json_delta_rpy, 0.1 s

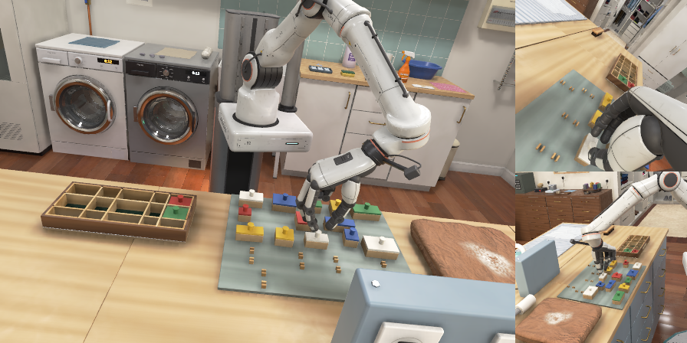R 633 35 79, 0 -1 -100, -24 -97 1, 17, tips 21 47 176, 33 86 178, 9 86 178, -14 57 94, -30 55 84. Base. Camera 1259 -342 579, -84 26 -48, 23 96 12

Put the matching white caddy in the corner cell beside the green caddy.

{}
